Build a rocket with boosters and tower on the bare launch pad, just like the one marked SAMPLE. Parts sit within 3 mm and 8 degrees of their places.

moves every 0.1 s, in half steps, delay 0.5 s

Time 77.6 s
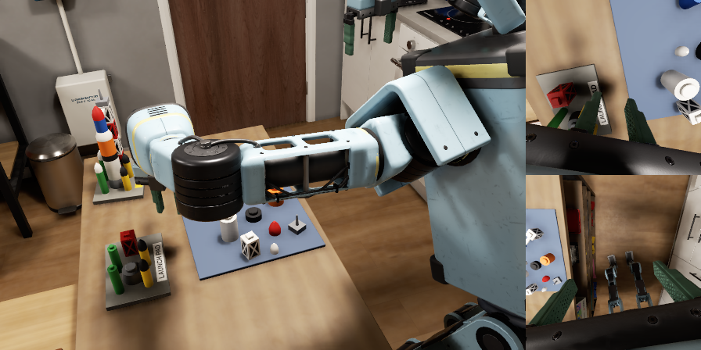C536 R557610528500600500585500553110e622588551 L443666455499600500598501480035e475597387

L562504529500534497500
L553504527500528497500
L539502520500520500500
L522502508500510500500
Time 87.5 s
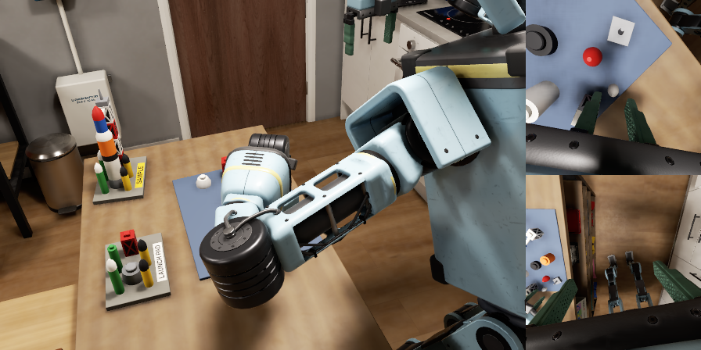C536 R556610528500600500585500553110e622588551 L495682442500600500573500432035e486618367

hold
hold
L500500500500502500465
hold
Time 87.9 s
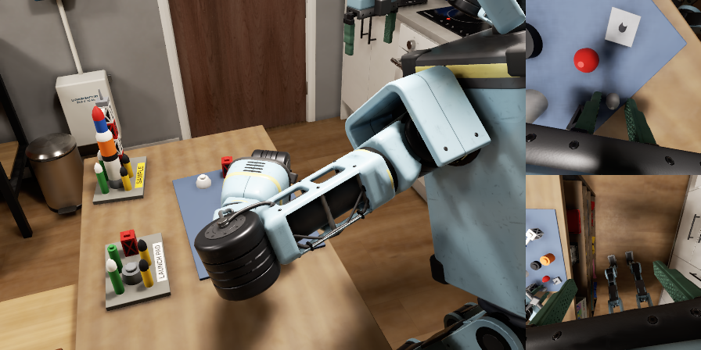C536 R557610528500600500585500553110e622587551 L495689442500600500573500432035e484617368

hold
hold
L500496500
L501480502
L500458503
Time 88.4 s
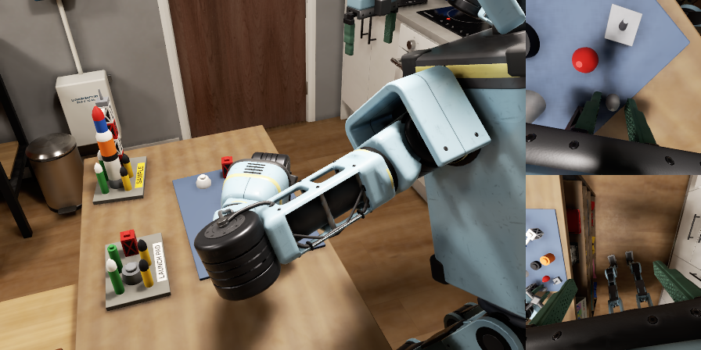C536 R557610528500600500585500553110e622588551 L495689442500600500573500431022e485617368

L493434501
L484420500
L459424494500498500500
L431436491
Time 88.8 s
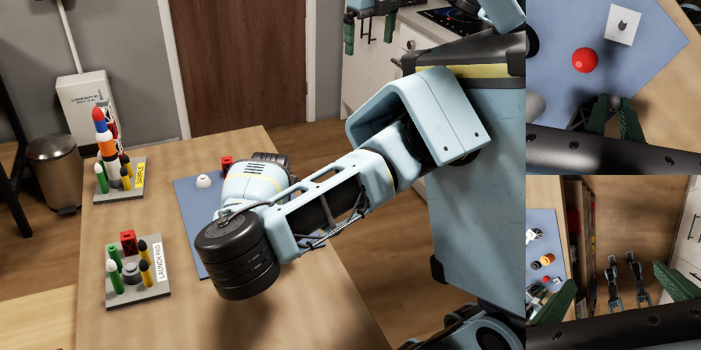C536 R557610528500600499585500553110e622588551 L495688442500600500573500431018e485618367

L412454489
L402468487
L399478487
L399484487498500501500
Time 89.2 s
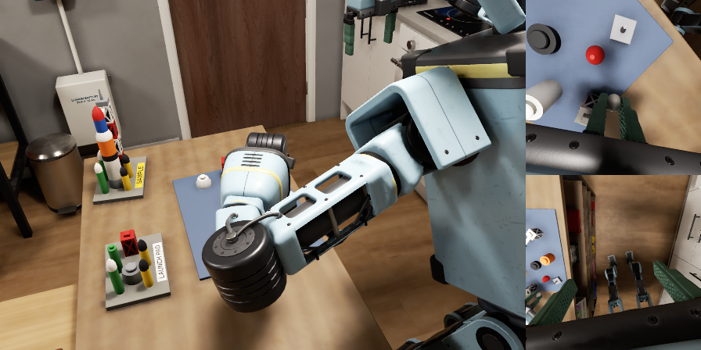C536 R557610528500600499585500553110e622588551 L492673442500600500573501431018e488622365

L399486487
L398486485
L398486485
L396486486
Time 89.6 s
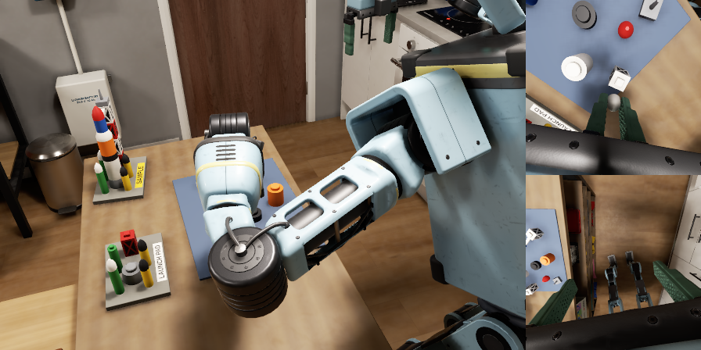C536 R556610528500600499585500553110e622588551 L473664439500600501573500432018e487622365

L396488486
L396490486
L398494485498500504500
L401498485
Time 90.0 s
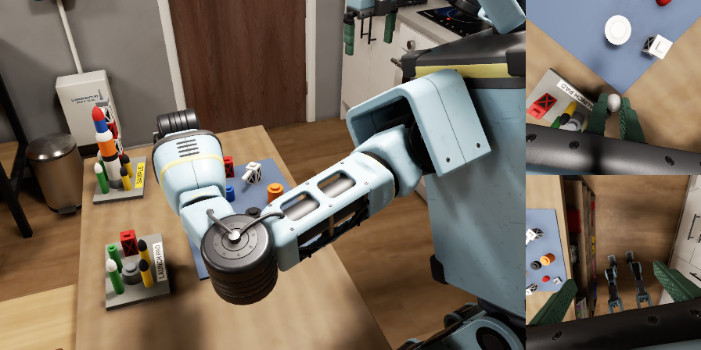C536 R557610528500600500585500553110e622588551 L451661436501600500573499432018e484616369

L413510488e475452559
L431520491e480472555
L459528494e486490537
L483528498e494498518
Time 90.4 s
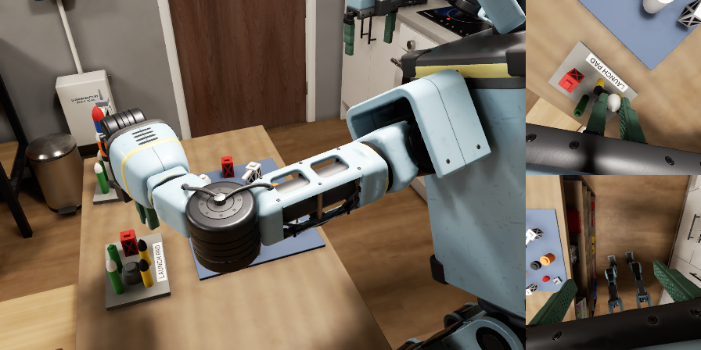C536 R557610528500600500585500553110e622587551 L428658434501600501573500432018e478604377

L497518500e497502505
L500506500e498502501
Le499502498
hold
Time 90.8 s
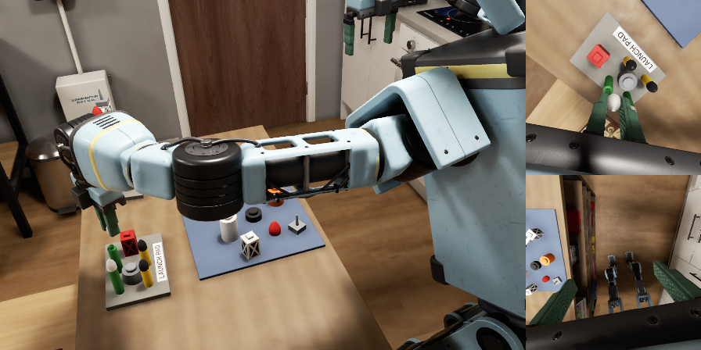C536 R556610529500600500585500553110e622588551 L411661431500600500573500432018e474597389

L500502500
L503510500
L506520501
L504520502
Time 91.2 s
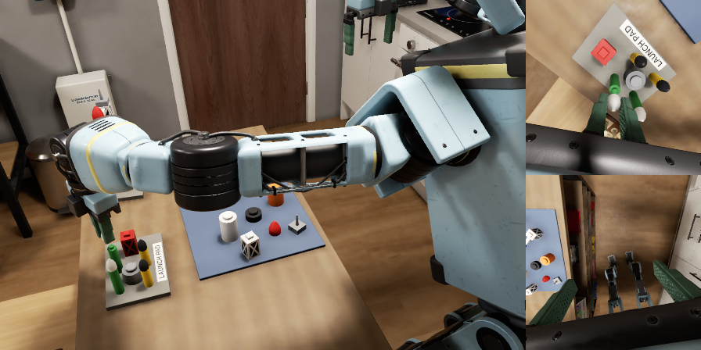C536 R557610528500600500585500553110e622588551 L410664431500600500573500432018e474597390

L501516502
L500512500
L500512500
L500510500
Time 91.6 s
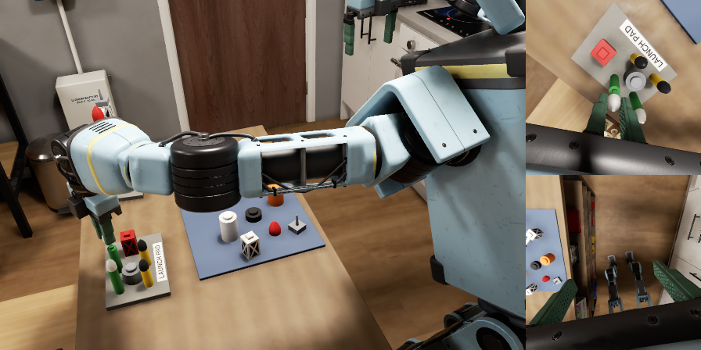C536 R557610528500600500585500553110e622588551 L411666431500600500573500432018e474598389

L500508500
L500508500
L500508500
hold
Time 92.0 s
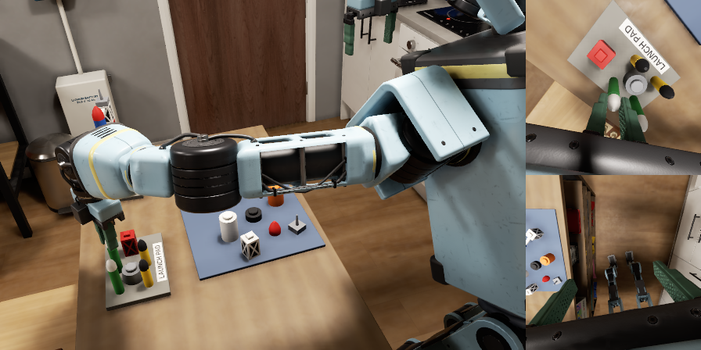C536 R557610528500600500585500553110e622588551 L411670431500600500573500432018e474598390

hold
L499504498500500500511
hold
hold
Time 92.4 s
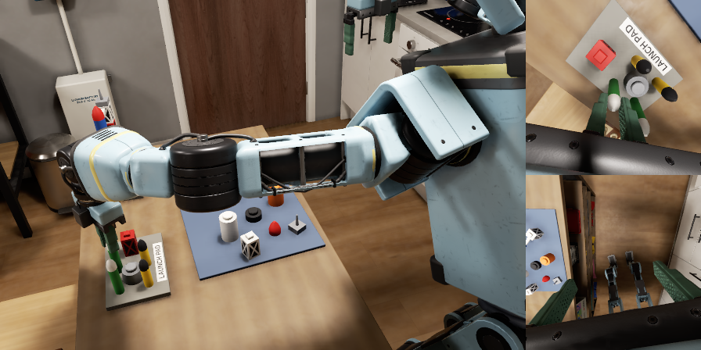C536 R557610528500600500585500553110e622588551 L411671432500600500573500432018e474598390

hold
hold
hold
L500478500
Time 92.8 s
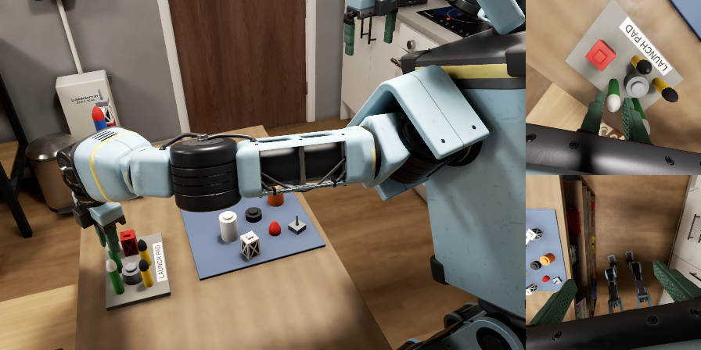C536 R556610528500600499585500553110e622588551 L411672431500600500573500432029e474599390

L506458501
L531452500
L558458499500496500500
L579480505500494500500
L592504515499494498527
L595514528500494497500e517542463
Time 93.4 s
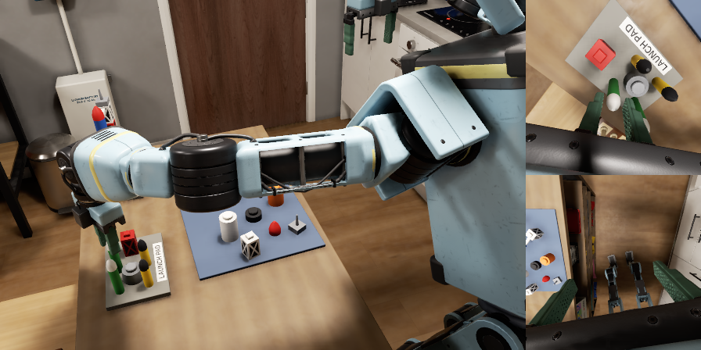C536 R556610528500600499585500553110e622588551 L411668431500600500573501432029e474598389

L593514538500494497500e512524477
L592516544499494498500e507510489
L589516546500494500500e502502499
L586514552502494499500
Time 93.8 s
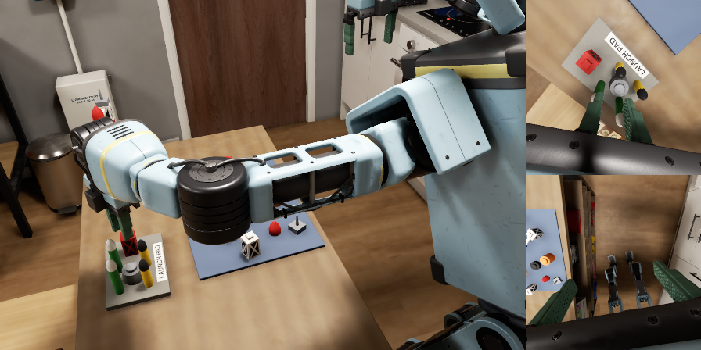C536 R557610528500600499585500553110e622588551 L425662432499600500575501434030e479607375

L586516552500494497500
L579516549500496497500
L569512544502496499500
L552508532502496499500
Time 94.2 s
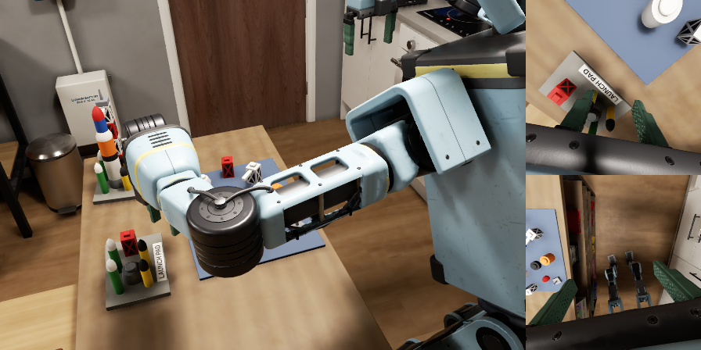C536 R557610528500600499585500553110e622587551 L445665440499600500578500437056e481611372

L536506522
L517504512
hold
hold
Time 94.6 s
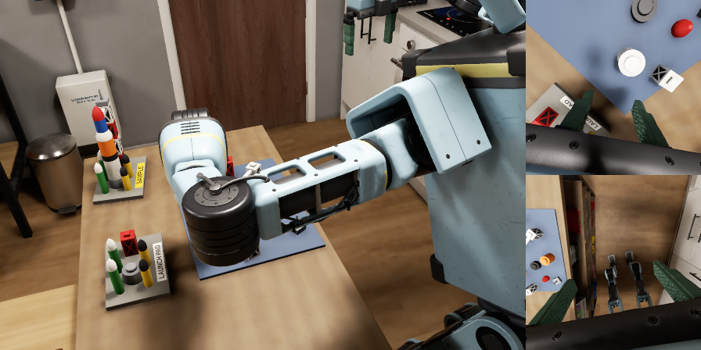C536 R557610528500600499585500553110e622587551 L463667451499600500580500440056e478605377

L500500500
L501504502
L503526503
L504548505e494498515
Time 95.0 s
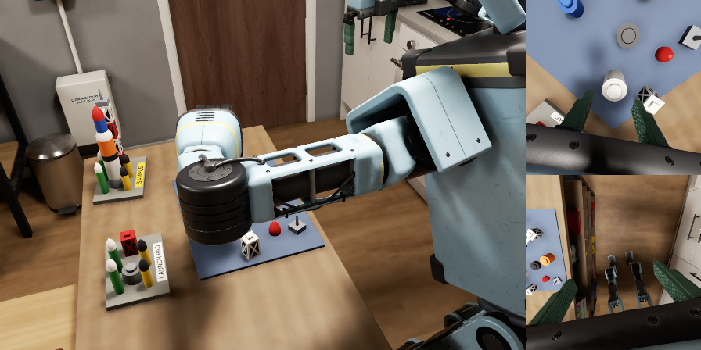C536 R557610528500600499585500553110e622587551 L469668455499600500581500441056e477602380

L501552504e494498518
L501548502e497500515
L501536502e496498511
L500524500
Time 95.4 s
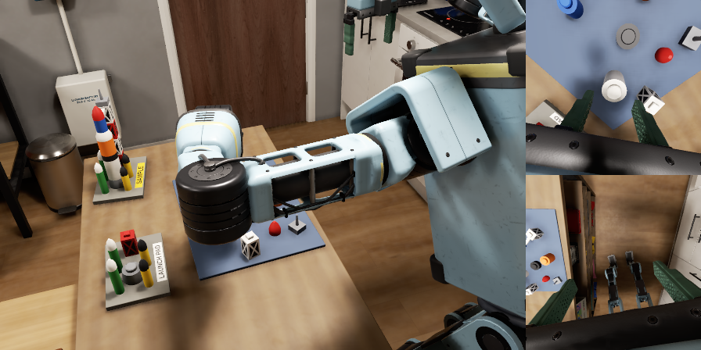C536 R557610528500600500585500553110e622587551 L469670456500600500581500441056e477602380

L500512500
hold
hold
hold
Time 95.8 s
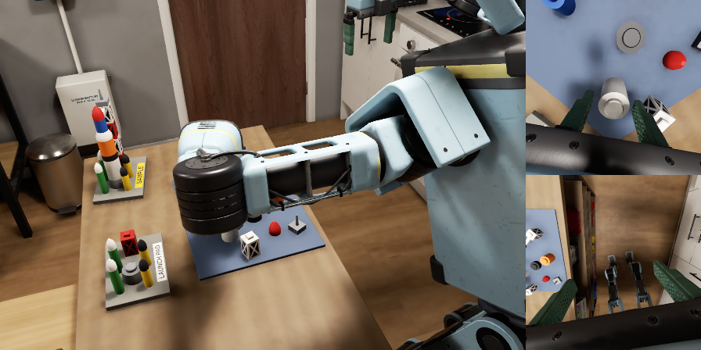C536 R556610528500600500585500553110e622587551 L470681456500600500581500442056e476601384

L500500500500500500460
L500500500500500500460
L500500500500500500460
L500500500500500500461
hold
